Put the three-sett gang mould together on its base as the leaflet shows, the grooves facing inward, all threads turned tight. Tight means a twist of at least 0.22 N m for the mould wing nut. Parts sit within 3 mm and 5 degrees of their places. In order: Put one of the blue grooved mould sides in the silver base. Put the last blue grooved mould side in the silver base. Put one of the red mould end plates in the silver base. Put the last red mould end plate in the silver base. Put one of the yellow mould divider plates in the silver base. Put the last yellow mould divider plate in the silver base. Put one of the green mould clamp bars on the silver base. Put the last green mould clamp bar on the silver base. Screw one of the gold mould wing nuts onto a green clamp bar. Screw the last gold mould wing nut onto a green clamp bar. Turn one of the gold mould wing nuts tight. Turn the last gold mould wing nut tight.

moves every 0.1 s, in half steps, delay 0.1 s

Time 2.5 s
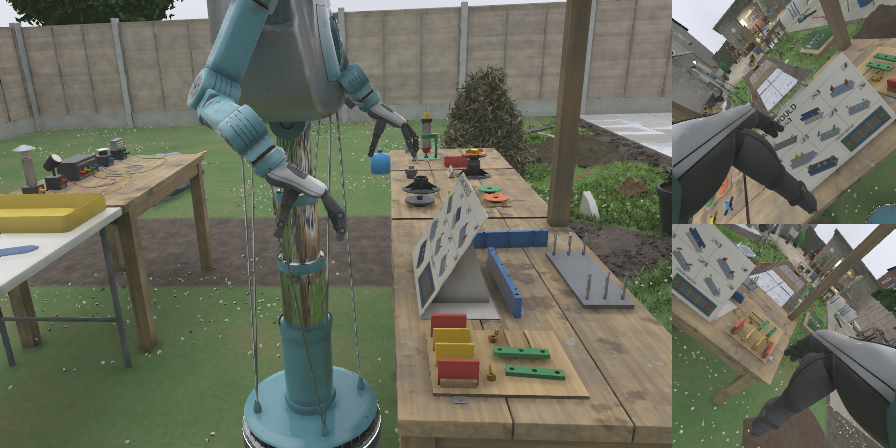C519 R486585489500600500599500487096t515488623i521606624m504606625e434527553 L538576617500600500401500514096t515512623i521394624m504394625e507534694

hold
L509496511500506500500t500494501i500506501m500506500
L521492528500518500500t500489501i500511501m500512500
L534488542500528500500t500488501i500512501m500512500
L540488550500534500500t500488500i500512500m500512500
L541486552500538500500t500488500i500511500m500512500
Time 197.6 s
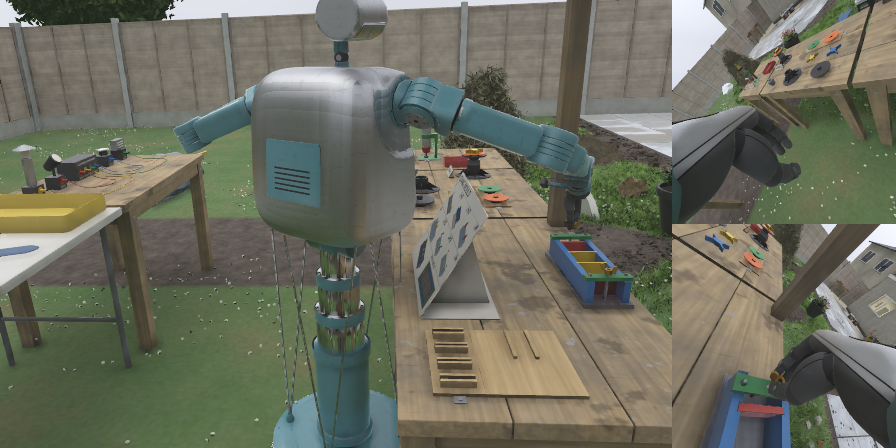C519 R670637630500600501550499587009t516533624i521557626m504558625e621564552 L453596733499600500437499422024t515473624i521434625m504434625e390566664

R500510500
R501508502
R500506500t500510497i499494498
R500508500
R500510500
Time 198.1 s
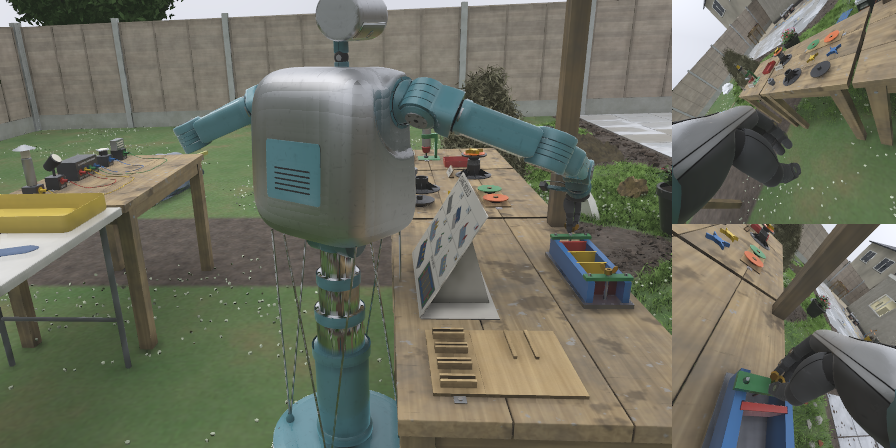C519 R670639629500600501550499587009t516533624i521557626m504558625e620565553 L453596733499600500437499422024t515473624i521434625m504434625e390566664

R500510500
hold
hold
R500502500500524500500e496508495
R500502500500550500500e490522492
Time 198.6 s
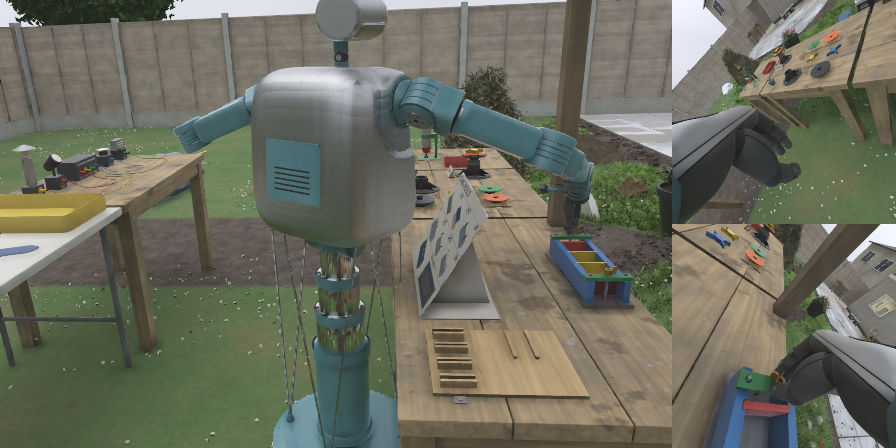C519 R670641630500600501551499586009t515533624i521557626m504559625e620566554 L453596733499600500437499422024t515473624i521434625m504434625e390566664

R501502502500562500500e483536497
R503502501500572500500t502512497i500493498m500495498
R504502500500588500500t503513496i500492497m500494497
R504502500500604500500
R504502500499612498500
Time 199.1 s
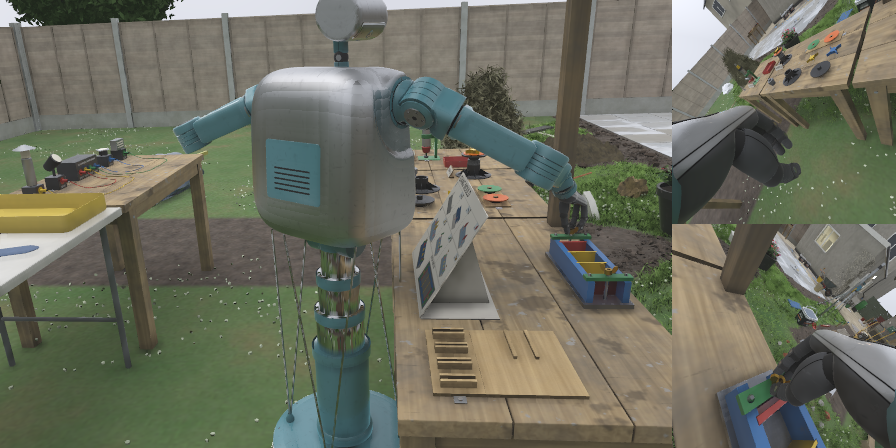C519 R670641630500600501593500536008t513534624i522556625m504559625e617574555 L452596733499600500437500422024t515473624i521434625m504434625e390566664

R504500500499596498500t504513496
R502500499499554498500
R502500499
R502500499500502500500
hold
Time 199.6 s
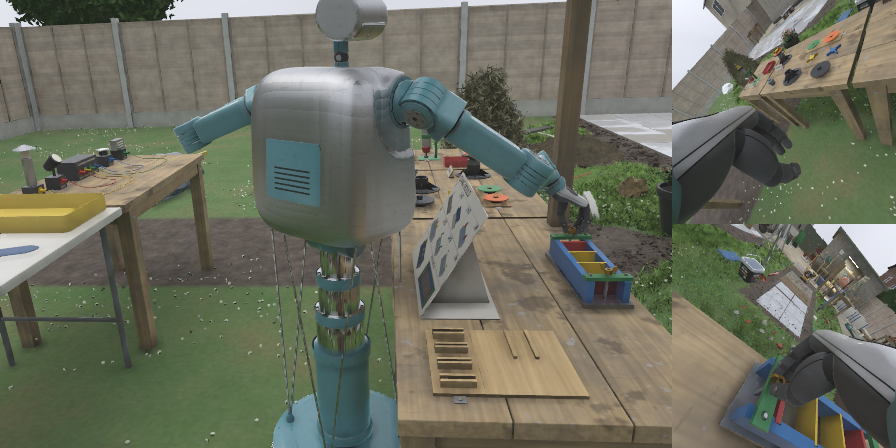C519 R671641630501600501598499482008t514533624i522555625m504558625e614581568 L453596733499600500437499422024t515473624i521434625m504434625e390566664

Rt503512496i499495498m500496498
Rt501505499i499498500m500498500
Rt500499500i500501500m500501500
Rt500499500
Rt500499500i500502500m500502500
Rt500499500i500502500m500503500
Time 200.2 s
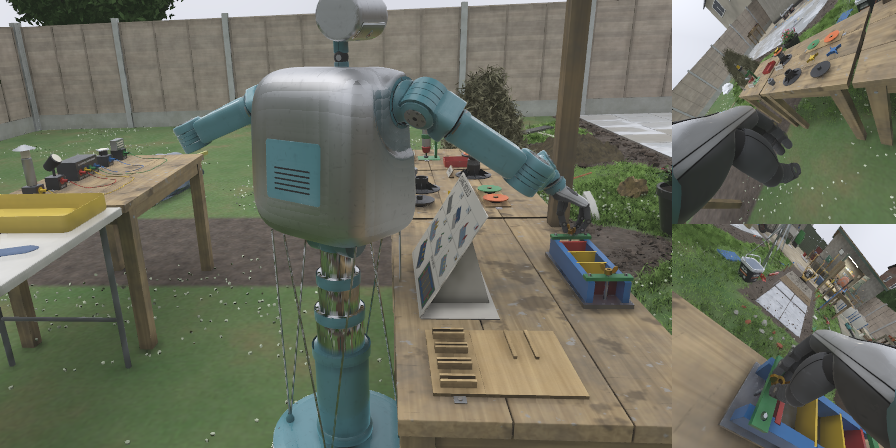C519 R671641630501600501598499482012t513531624i522557625m504559625e614581568 L453596733499600500437499422024t515473624i521434625m504434625e390566664

Rt501496500i500505500m500505500
Rt501495500i500508500m500505500
Rt501497500
Rt501500500
hold
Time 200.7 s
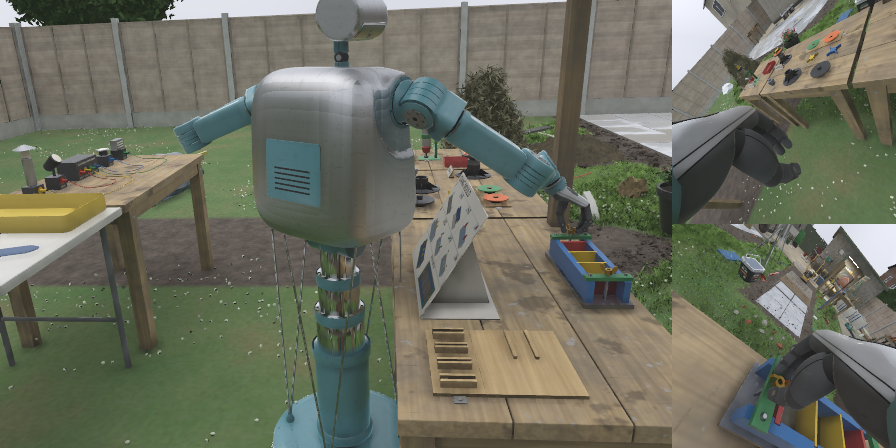C519 R671641630501600501598499482023t514526625i522564625m504565625e614581568 L453596733499600500437499422024t515473624i521434625m504434625e390566664

hold
R500478500
R500458500500498500500
R498456501500490500500
R497468499498482501500
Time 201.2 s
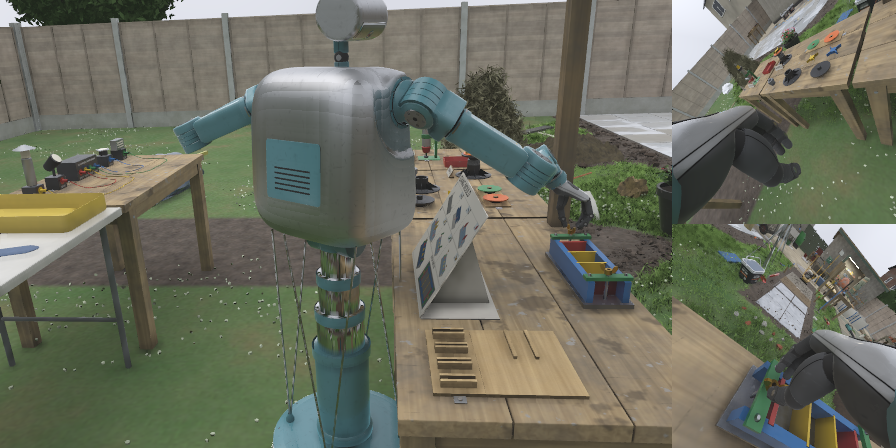C519 R671635630501600501599499483023t515527625i522566625m504565625e615580567 L453596733499600500437499422024t515473624i521434625m504434625e390566664

R496480500498472501500
R495486498500464500500
R493490499501462502500
R493490499501462502500
R491492500500460500500
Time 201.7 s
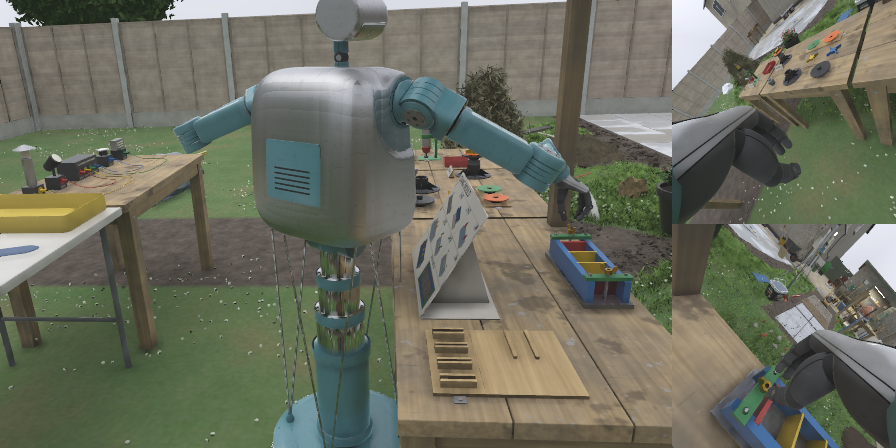C519 R670631630500600500599500512023t515527625i522566625m504565625e616576559 L453596733499600500437499422024t515473624i521434625m504434625e390566664

R490492498500460500500
R490492498500462500500
R490494498500464500500
R491506500498472501500
R495518498501482502500
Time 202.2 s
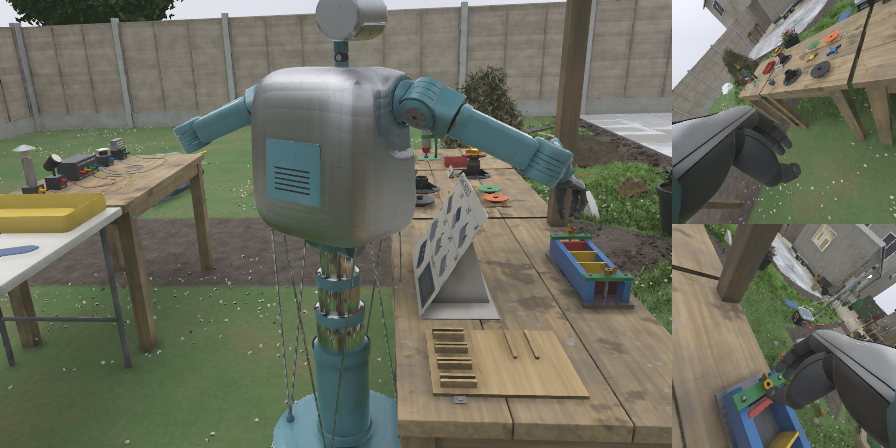C519 R667629629501600500589499545023t515527625i522566625m504565625e617571551 L453596733499600500437499422024t515473624i521434625m504434625e390566664

R499514498501492502500
R500506500500498500500
hold
hold
hold
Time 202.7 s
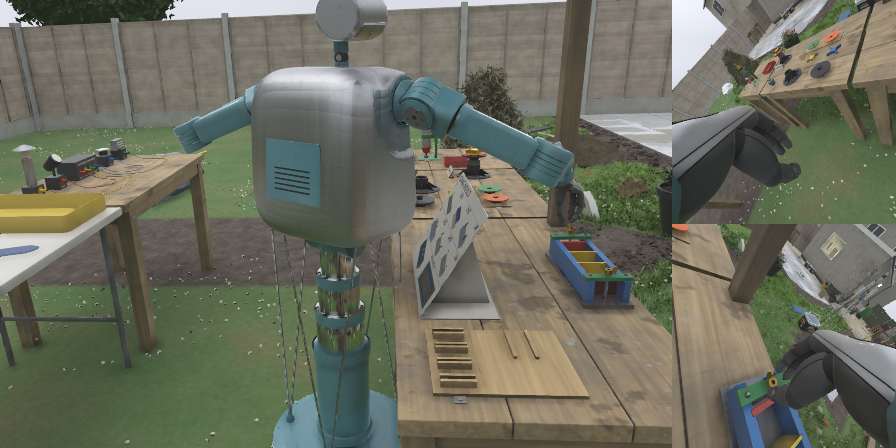C519 R666631629500600500587500550023t515527625i522566625m504565625e617571550 L453596733499600500437499422024t515473624i521434625m504434625e390566664

Rt504502500i500504501m500501501
Rt527513497i501519501m500513504
Rt546533485i503552491m500536504
Rt546549469i504564477m500567491
Rt521557458i503549476m501567478
Rt497547462i502525483
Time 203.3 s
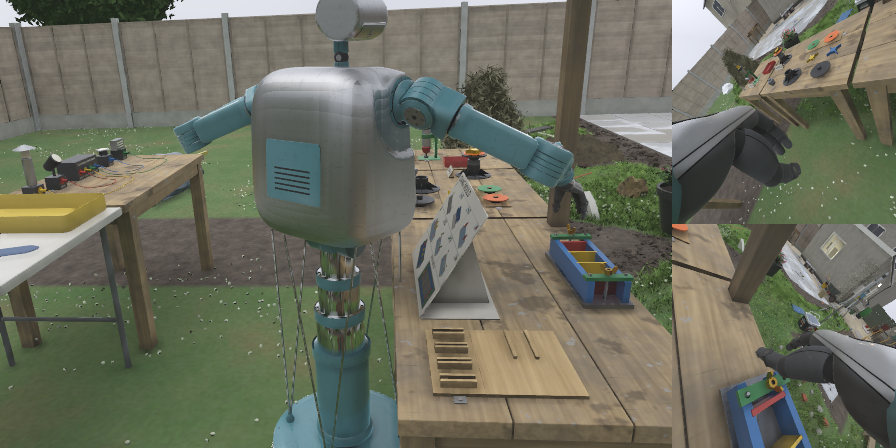C519 R666631629500600500587500550041t567566604i525624613m504619626e617571550 L453596733499600500437499422024t515473624i521434625m504434625e390566664

Rt486528478i501509492m500518486
Rt492510492i499500500m500504497
Rt496495505i494478517m499479513
Rt494480512i490445527m499431516
Rt485466512i493421520m501404483
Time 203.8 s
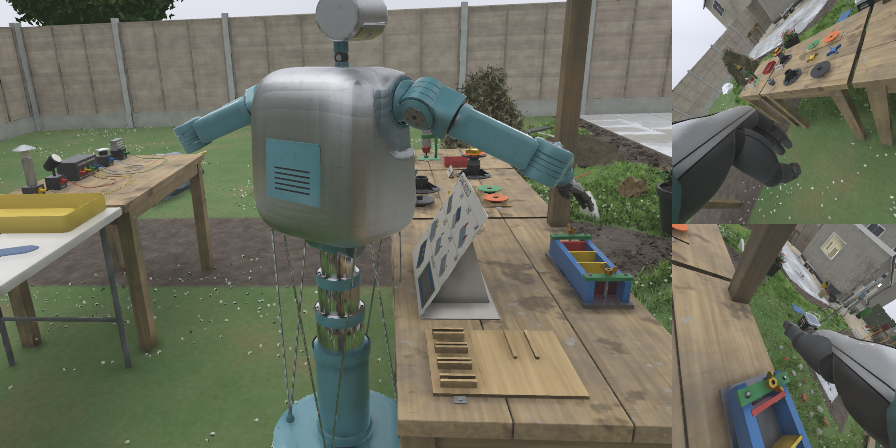C519 R667631629500600500587500550017t558599579i522627613m504634618e617571550 L453596733499600500437499422024t515473624i521434625m504434625e390566664

Rt473457503i497433506m503425454
Rt472463494m502466456
Rt479474494m501493480
Rm500498493
Ri501497499m500499495
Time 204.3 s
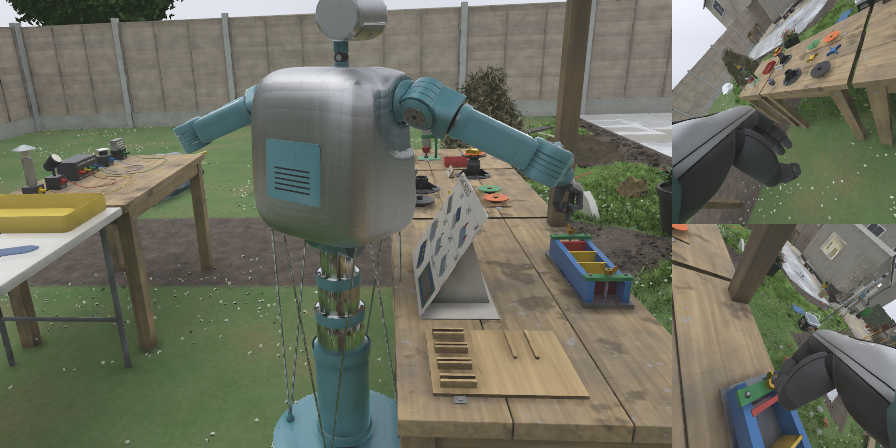C519 R666631629500600500587500550000t525546584i517551626m506544579e617571550 L453596733499600500437499422024t515473624i521434625m504434625e390566664

R499506498t497499498m500500496
R495520498
R493532499
R496536500t500500499
R501528502
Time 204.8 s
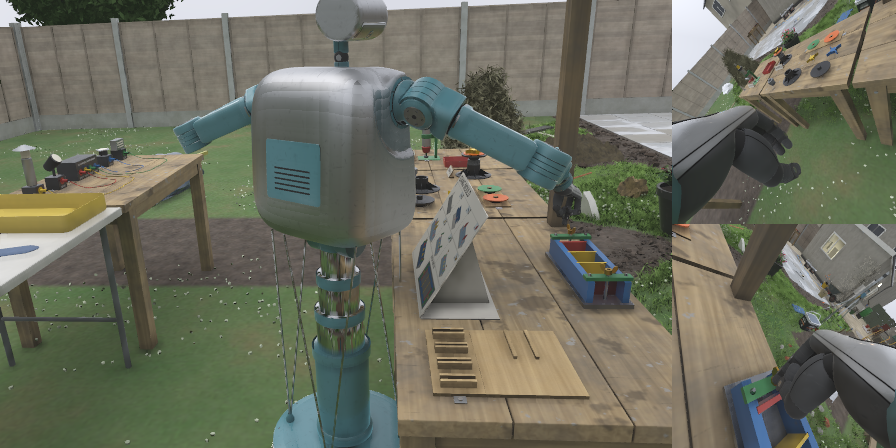C519 R666636629500600500587500550000t521544581i518547624m506544574e616572550 L453596733499600500437499422024t515473624i521434625m504434625e390566664

R502514508
R507502515
R512500521
R523500520
R536500512
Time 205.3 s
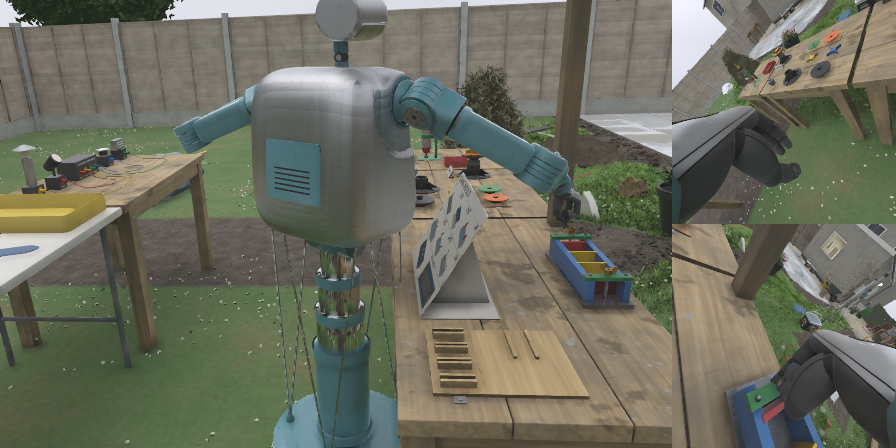C519 R667639632500600500587500550000t521544580i518546624m506544574e616575554 L453596733499600500437499422024t515473624i521434625m504434625e390566664

R540500497i499502501
R538500478i499502501
R523500463i499503501
R505500454i499505502
R486500456
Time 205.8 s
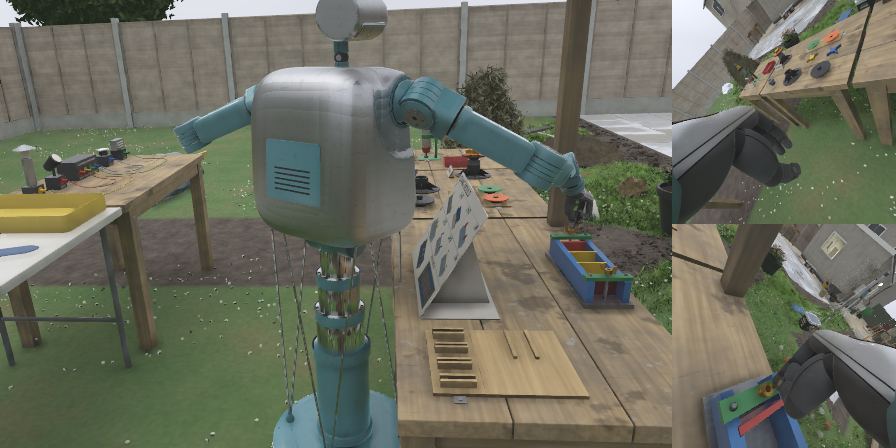C519 R675638629500600500587500550000t521544580i517547624m506544574e617574556 L453596733499600500437499422024t515473624i521434625m504434625e390566664

R468502468
R457502489i500499500
R456502509i500499500e499496487
R466502527
R480500542i500497499
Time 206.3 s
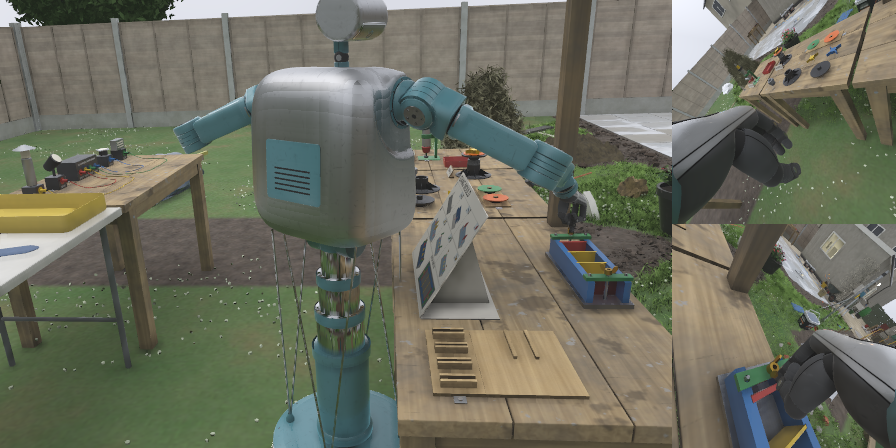C519 R667639625501600500587500550000t521544580i516553626m506544574e616572548 L453596733499600500437499422024t515473624i521434625m504434625e390566664

R498500547i501494498
R518500544i501494498
R537500527i500499500
R545502506i500501501
R543502483
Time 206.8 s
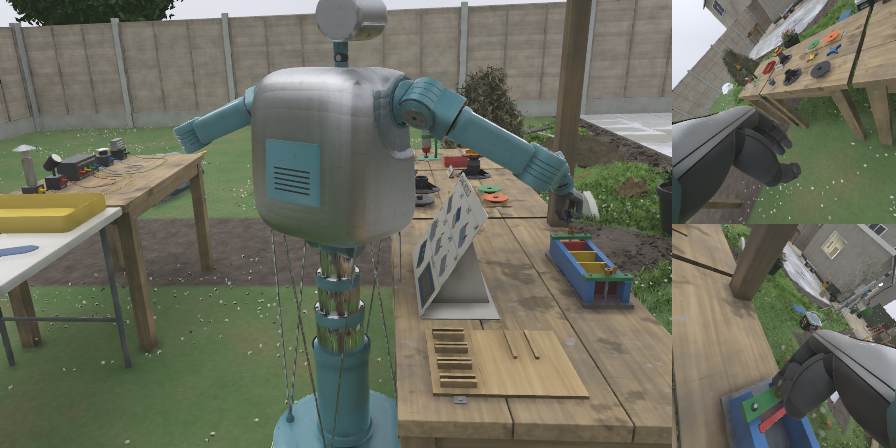C519 R670639634500600500587500550000t521544580i518544623m506544574e616575557 L452596733499600500437499422024t515473624i521434625m504434625e390566664

R531500466
R511500457i499504501
R492500453i499504501
R472502462
R458502480i499503501
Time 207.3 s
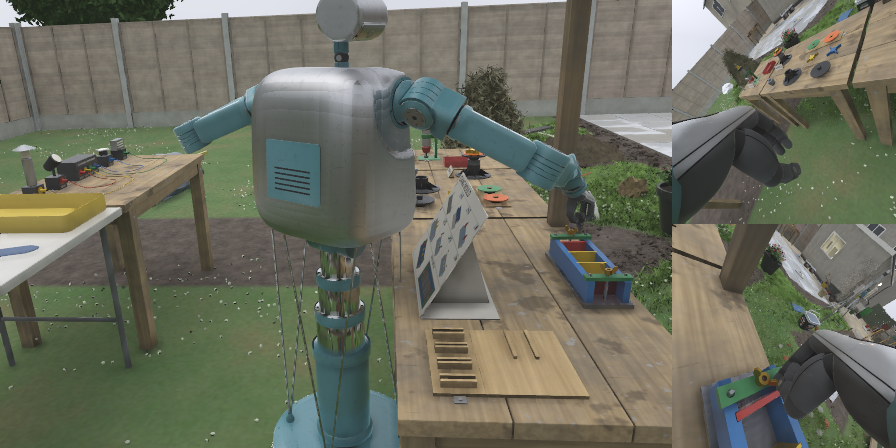C519 R674639625500600500587500550000t521544580i517550625m506544574e617573553 L453596733499600500437499422024t515473624i521434625m504434625e390566664

R455502503i499503501
R463500524i500496499
R475502538i501491497
R493502547i501492497
R514500544
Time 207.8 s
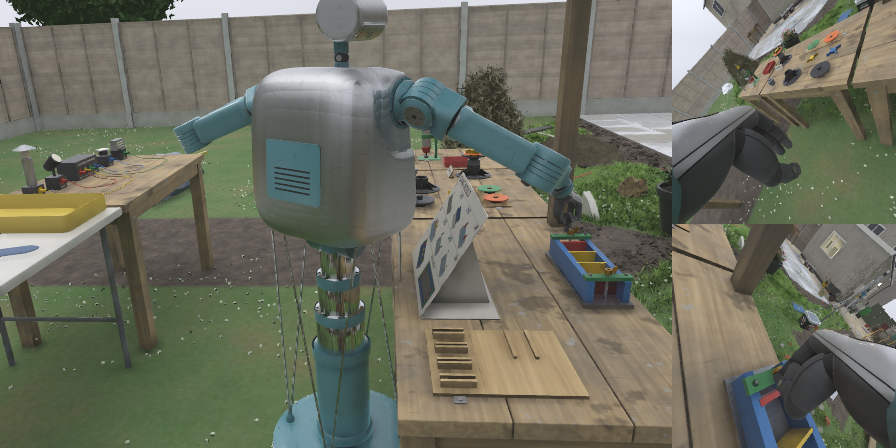C519 R666639628500600500587500549000t521544580i517547624m506544574e615574549 L453596733499600500437499422024t515473624i521434625m504434625e390566664

R534500531i500498500
R543500511i500501501
R543500489i500501501
R533500472i499503501
R518500459i499504501
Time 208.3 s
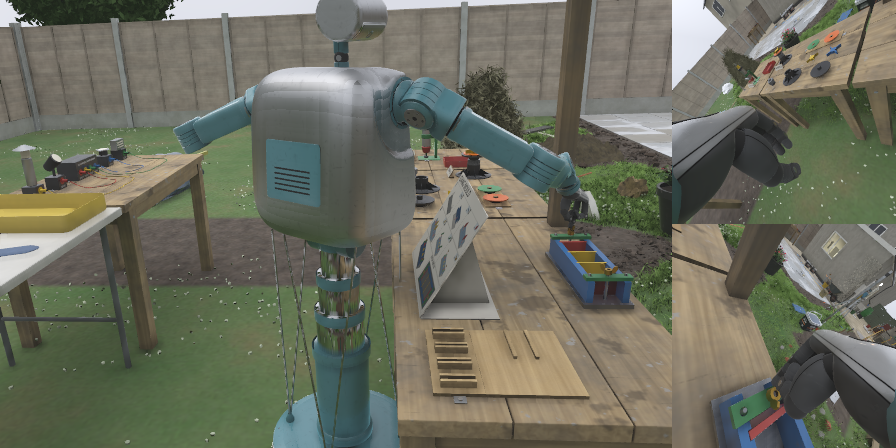C519 R674639632500600500587500550000t521544580i518542622m506544574e616576558 L452596733499600500437499422024t515473624i521434625m504434625e390566664

R501502453i499503500
R480502456i499503500e499478454
R462502474i499503500
R454500495
R459502517i499503500
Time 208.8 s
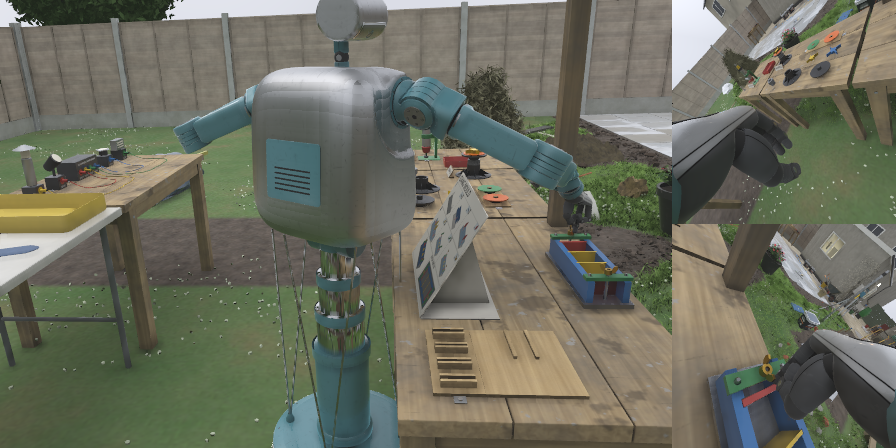C519 R670639623500600500587500550000t521544580i517546624m506544574e616572549 L453596733499600500437499422024t515473624i521434625m504434625e390566664

R472500535
R490500544
R509500544
R528500533
R541500517i499505501
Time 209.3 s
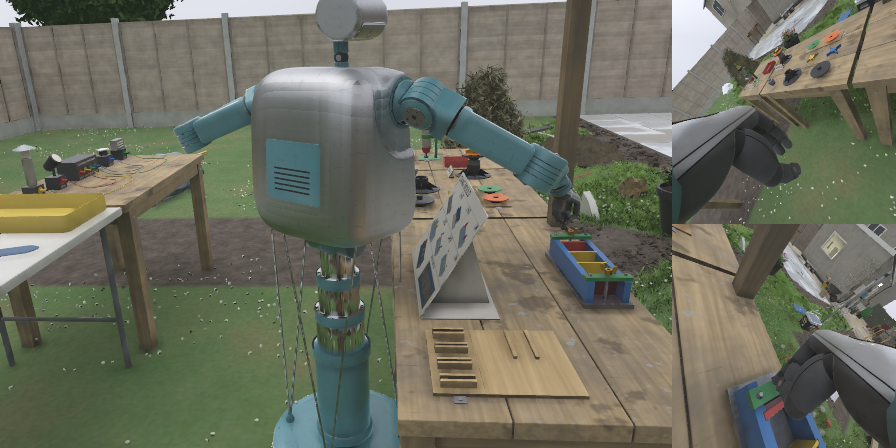C519 R667639632500600500587500550000t521544580i518545623m506544574e616575554 L452596733499600500437499422024t515473624i521434625m504434625e390566664

R544500495i498508502
R539500475
R524500461i499506502
R503502454i498507502
R483502457
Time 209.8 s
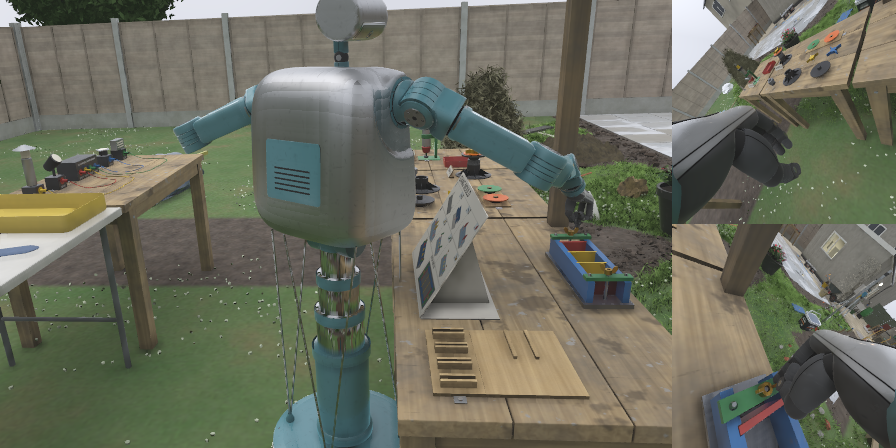C519 R675639628500600500587500550000t521544580i517549625m506544574e617575556 L453596733499600500437499422024t515473624i521434625m504434625e390566664

R466502469
R457502489i499500500
R457504511i500499500
R469502528
R483502539
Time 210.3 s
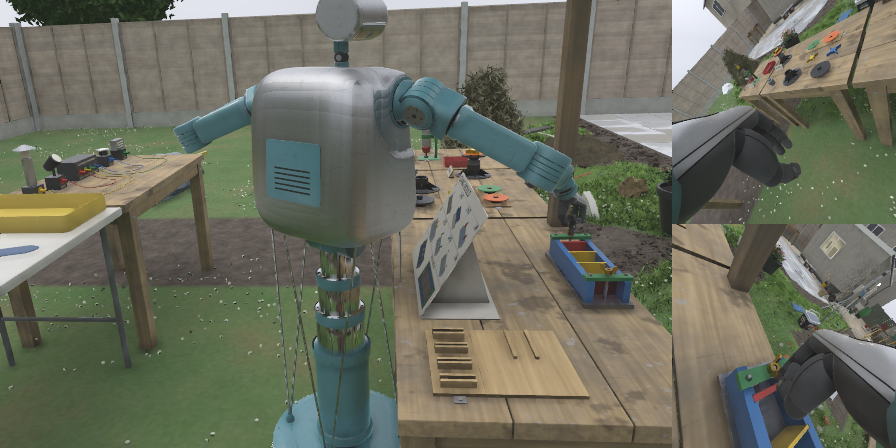C519 R667640625501600500587499550000t521544580i516554626m506544574e615573548 L453596733499600500437499422024t515473624i521434625m504434625e390566664

R496502539i500497499
R505502535i500497499
R514500526i500498499
R519500518
R516500510i499502501
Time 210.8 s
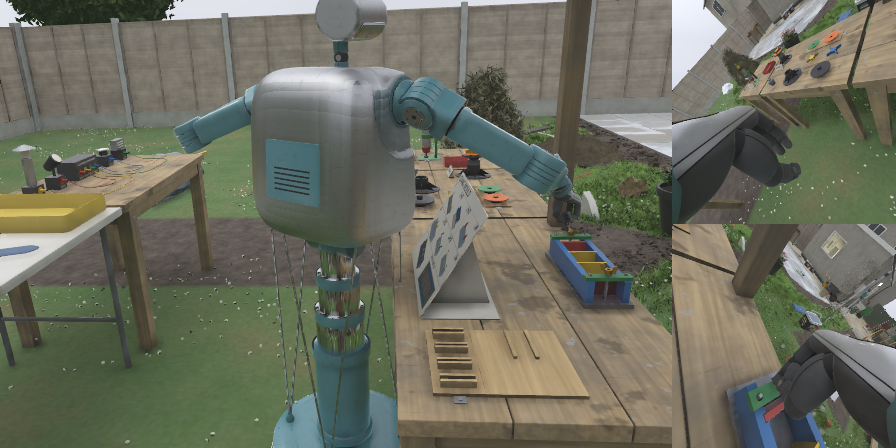C519 R667640632500600500587500550000t521544580i518544623m506544574e615576554 L452596733499600500437500422024t515473624i521434625m504434625e390566664

Ri499505502
Ri498507503
Ri499505502
Ri499504501
Ri499506502
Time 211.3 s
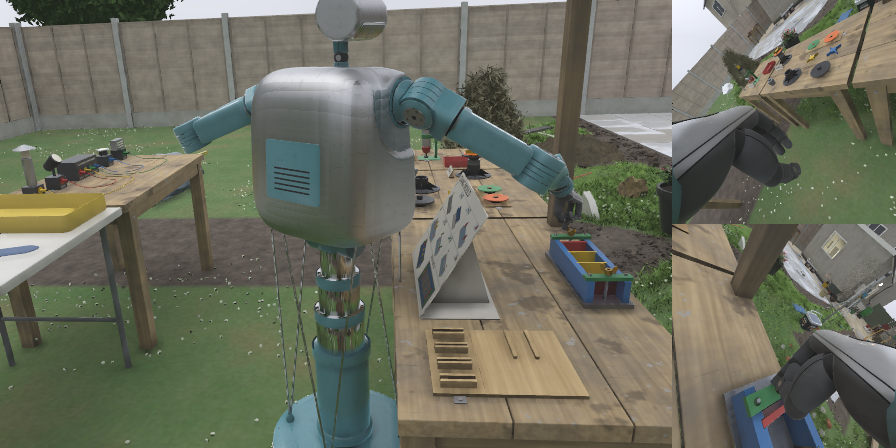C519 R668640632500600500587500550000t521544580i518542623m506544574e615577556 L452596733499600500437500422024t515473624i521434625m504434625e390566664

R508500503i498508503
R510500502
R512502501i498510503
R512502501i498511503
Ri498511503
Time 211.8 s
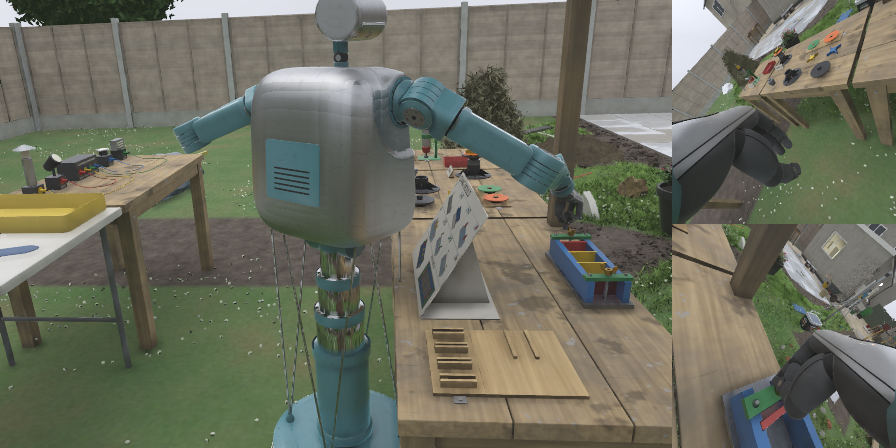C519 R669640633500600500587500550000t521544580i518543623m506544574e616577556 L452596733499600500437500422024t515473624i521434625m504434625e390566664

Ri497514503
R509500500500500500500i497514504
Ri497515504
Ri497515504
Ri497515504
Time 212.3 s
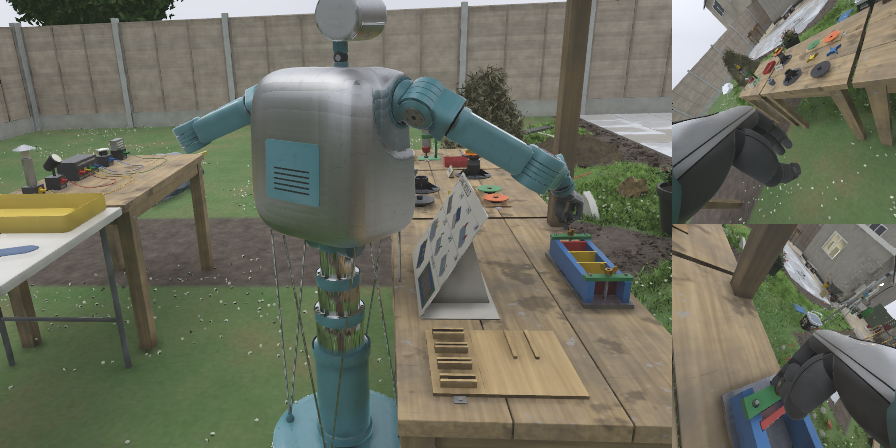C519 R669640633500600500587500550000t521543581i518544623m506544574e616577557 L452596733499600500437500422024t515473624i521434625m504434625e390566664

R504500500i497516504
R496498500
R488498497i497514503
R486498493i497514503
R491486489i498511502
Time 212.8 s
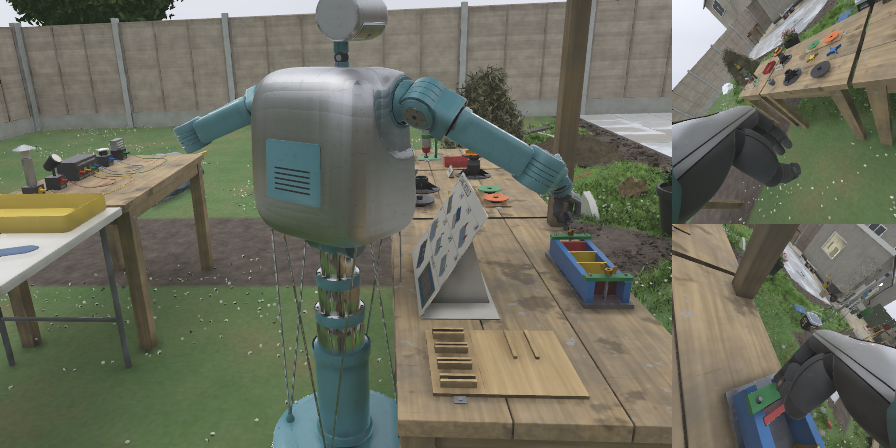C519 R667640632500600500587500550000t521544580i516552626m506544574e615576555 L453596733499600500437499422024t515473624i521434625m504434625e390566664

R497466493
R499446487500498500500i498507501e512466477
R500434471500496500500i501495499e513450461
R502436442500496500500i501492498
R502450413500494500500i501492498
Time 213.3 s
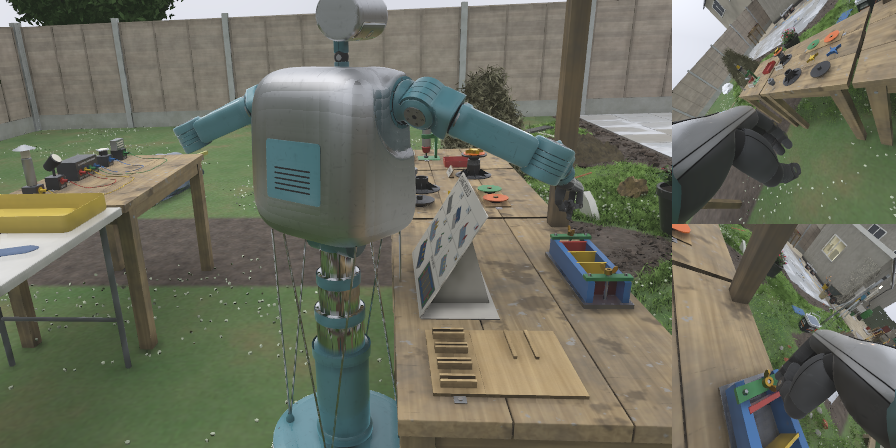C519 R666628627501600500586499551000t521544580i516554626m506544574e617570549 L453596733499600500437499422024t515473624i521434625m504434625e390566664

R502468394501492502500
R504480388501492502500
R503486386499492503500
R502490385498492501500
R502492385500492500500
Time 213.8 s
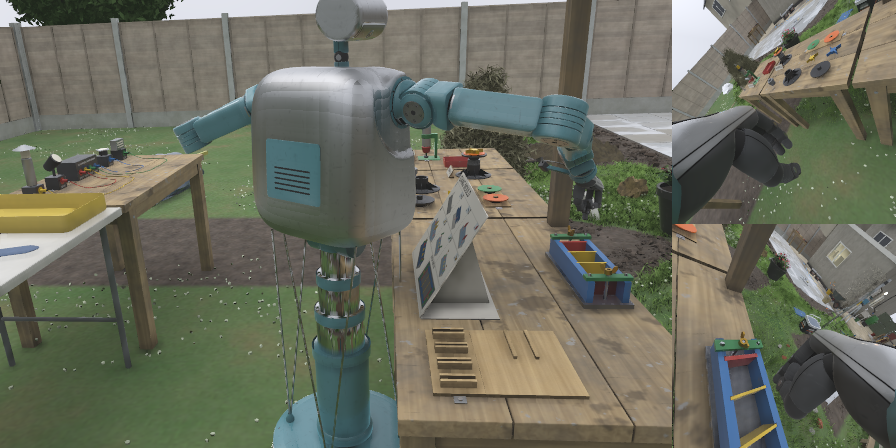C519 R667621598500600500582500557000t521544580i517548625m506544574e615545529 L453596733499600500437500422024t515473624i521434625m504434625e390566664

R502492385501492502500
R504496393501494502500
R503502411500494500500
R502508422
R502520433500496500500
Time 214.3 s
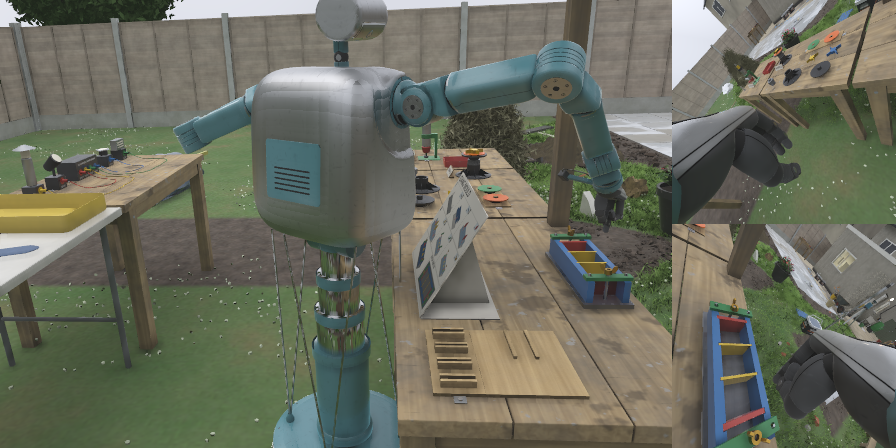C519 R668620571500600500578500562000t521544580i517548625m506544574e611520526 L453596733499600500437500422024t515473624i521434625m504434625e390566664

R501538440500496500500
R500548456500496500500
R500548476
R501534493
hold
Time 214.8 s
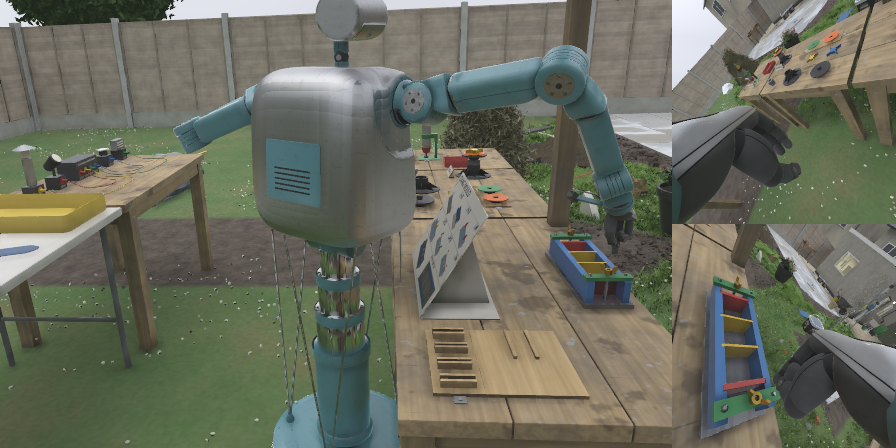C519 R668630559500600501577500564000t521544580i517548625m506544574e614522530 L453596733499600500437499422024t515473624i521434625m504434625e390566664

hold
hold
hold
hold
R501514497
R500528496
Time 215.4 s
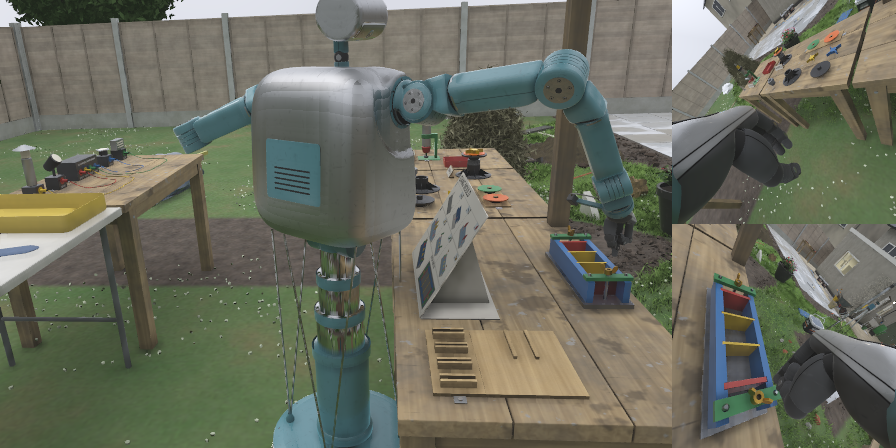C519 R669631560500600500577500564000t521544580i517548625m506544574e614524530 L453596733499600500437499422024t515473624i521434625m504434625e390566664

R500536496
R501532497
R504520494
R504508489
R504500480
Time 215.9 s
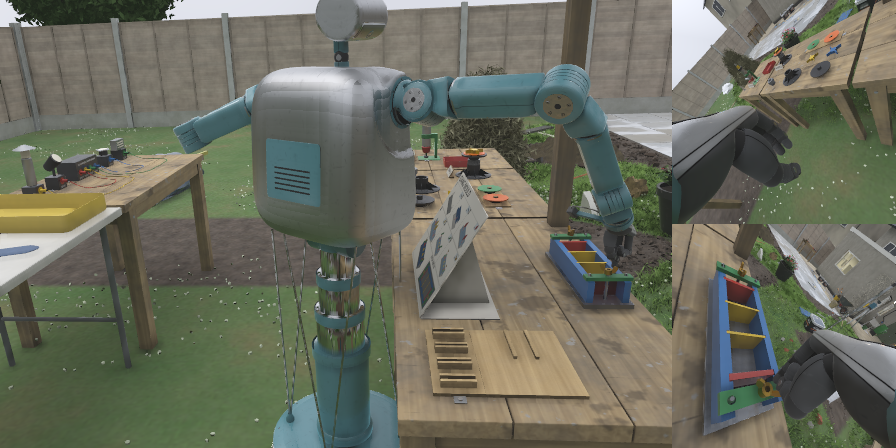C519 R669639558500600500577500564000t521544580i517548625m506544574e614531528 L453596733499600500437499422024t515473624i521434625m504434625e390566664

R501500473
R487500471
R472500473
R460500485
R457502502
